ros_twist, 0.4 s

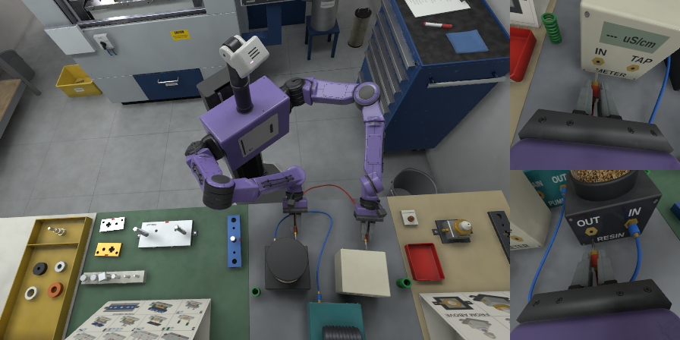R 494 -110 60, 64 -49 -59, -61 -79 0, 15. L 682 82 58, 58 -51 -63, -66 -75 0, 16. Base. Camera 669 -304 1113, -41 19 -89, 59 80 -11

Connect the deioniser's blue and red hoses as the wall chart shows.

right_twist: {linear: {x: 0.043, y: -0.033, z: 0.001}, angular: {x: -0.02, y: -0.01, z: 0.02}}
right_gripper: {position: 0.000}
left_twist: {linear: {x: 0.040, y: -0.035, z: 0.001}, angular: {x: 0.00, y: 0.00, z: 0.00}}
left_gripper: {position: 0.000}
cmd_vel: {linear: {x: 0.000, y: 0.000}, angular: {z: 0.000}}
